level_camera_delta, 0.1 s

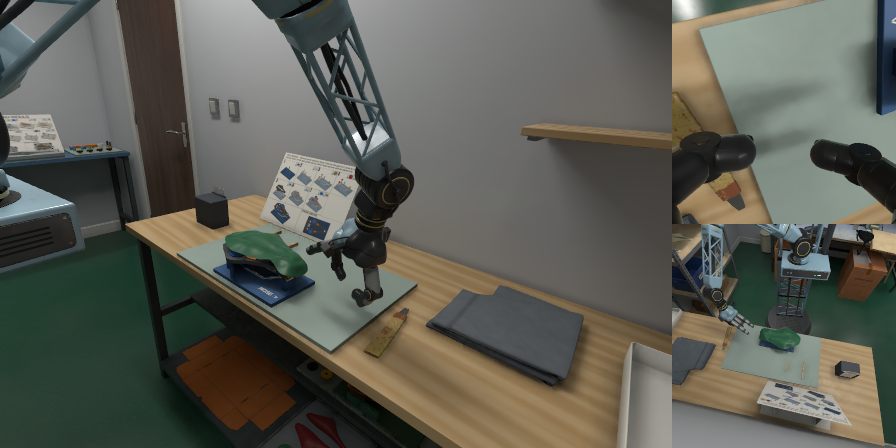R 44 406 670, -17 95 24, -53 -30 79, 39, tips 0 -33 158, 30 125 157, 0 30 160, -30 124 157. Base. Camera 514, 1 36 93, 100 -4 0

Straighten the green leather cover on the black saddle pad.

R471496505508514504501t500500500i500500500m500500500r500500500 B500500500
